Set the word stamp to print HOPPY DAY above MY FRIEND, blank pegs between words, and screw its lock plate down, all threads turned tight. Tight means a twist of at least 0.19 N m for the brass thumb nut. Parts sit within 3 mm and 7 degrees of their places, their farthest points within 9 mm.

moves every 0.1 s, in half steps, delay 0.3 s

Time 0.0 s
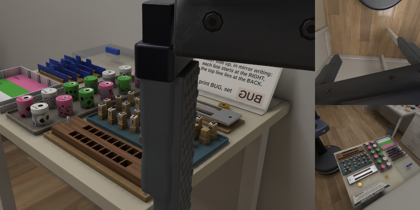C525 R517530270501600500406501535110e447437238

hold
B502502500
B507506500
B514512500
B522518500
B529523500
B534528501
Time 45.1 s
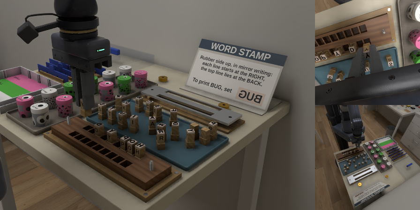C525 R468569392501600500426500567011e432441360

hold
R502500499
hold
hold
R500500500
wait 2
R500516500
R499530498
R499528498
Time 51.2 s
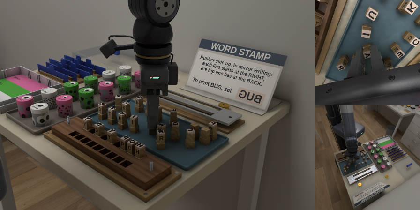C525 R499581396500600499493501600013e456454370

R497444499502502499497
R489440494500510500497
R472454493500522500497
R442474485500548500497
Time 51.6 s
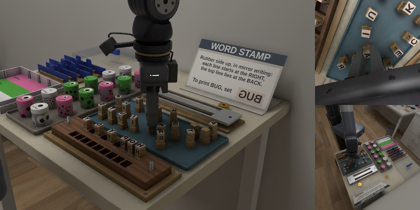C525 R499578396500600500493500600012e455452369

R415490478498570501497
R403496472498580501500
R409500474500578500500
R433506483500558500500
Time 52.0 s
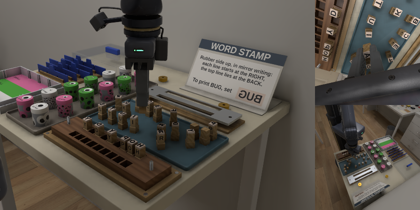C525 R492568394500600500513500599012e445446363

R460510490500534500500
R484506494501516502500
hold
hold
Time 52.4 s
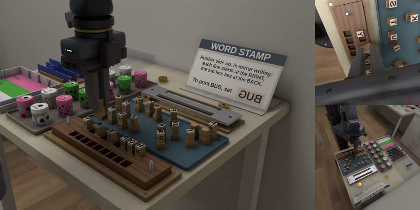C525 R473568390501600500562500578012e434441359

R500500500
hold
hold
R500516500
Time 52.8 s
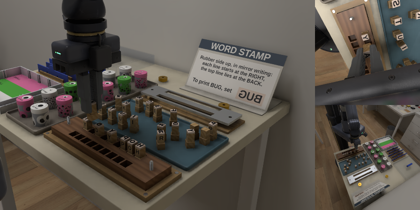C525 R471569389500600500568500573012e433441359

R500530500
R500528500
R500520500
R500514500
R500510500
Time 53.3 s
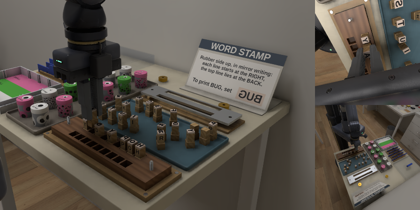C525 R471573389500600500568500574012e436442361

R500510500
R499512498
R499512498
R500512500
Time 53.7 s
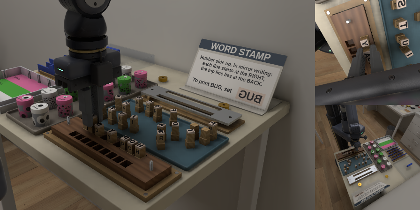C525 R471576389500600500568500574012e439444363

R500508500
hold
hold
hold
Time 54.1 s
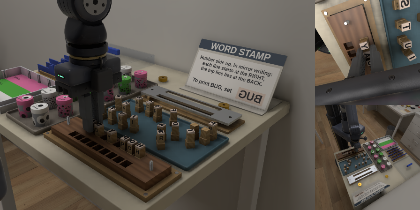C525 R471579389500600500568500574012e441445365

R499500498500500500510
R499500498500500500506
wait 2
R500496500
R500478500
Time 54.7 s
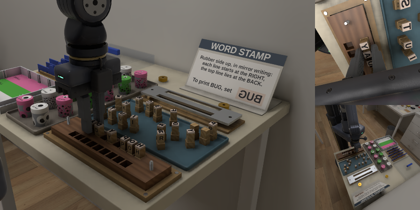C525 R471579389500600500568500574018e441445365

R502458499
R515460500
R533474500500496500500
R565488503500492500500
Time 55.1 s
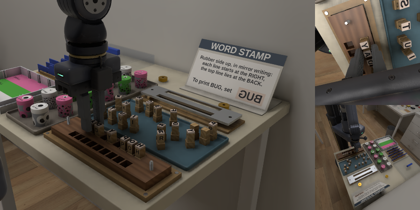C525 R471577389500600500568500574018e440444364

R596498502500488500500
R608502501500486500500
R604504501500486500500
R575510501499490498500
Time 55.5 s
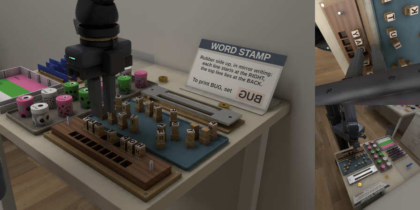C525 R479571389500600500566500575018e439443361

R544514500499494498500
R518510501
R504504500
hold
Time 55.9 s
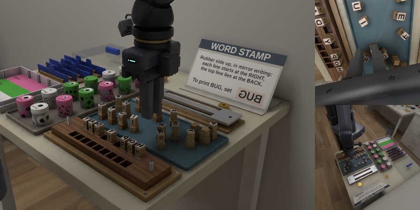C525 R500572389499600500558500581018e452449363

hold
R500514500
R500530500
R499532498
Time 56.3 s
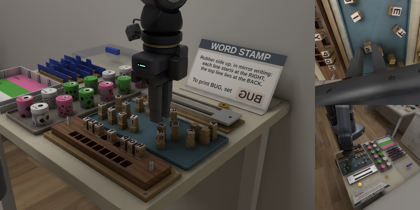C525 R503574389500600500557500582018e454451364

R499526498
R499514498
hold
hold
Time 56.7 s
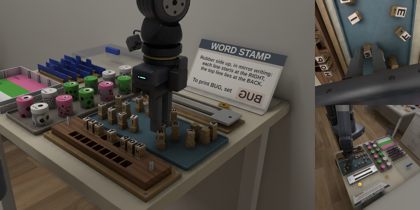C525 R503580389500600500557500582018e457453366

R498500501500502500491
hold
hold
hold
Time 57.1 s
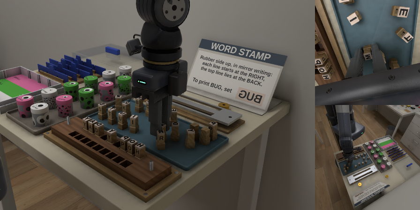C525 R503581389500600500557500582018e458454366

R500494500
R500468500
R499440498500498500500
R497438495500486500500
R495454489500470500500
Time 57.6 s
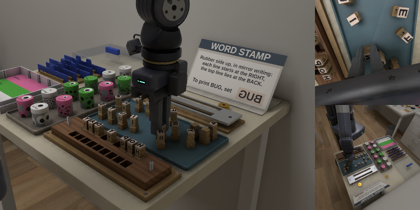C525 R503581389500600500558500582012e458454366

R491474480500442500500
R487490471501414502500
R483498468501400502500
R483500468500396500500
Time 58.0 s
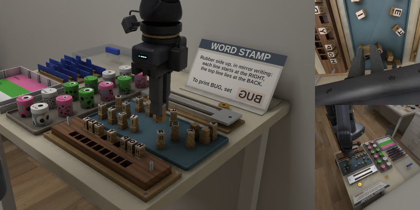C525 R502569388500600500548500588012e451448362

R484500465500394500500
R484500465500392500500
R484498465500394500500
R482498466500394500500
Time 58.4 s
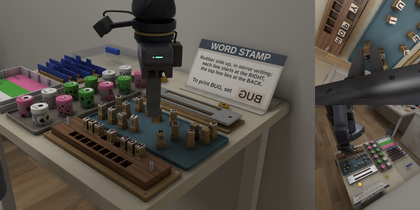C525 R499568382500600500480500598012e448446358

R484500465500394500500
R484500465501394502500
R484500465501396502500
R485498467500394500500
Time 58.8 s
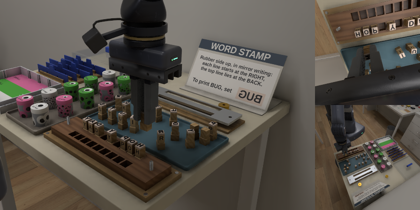C525 R496567374500600500415500552012e445444354

R483500468500396500500
R484502470500402500500
R489506476500430500500
R494508487500460500500
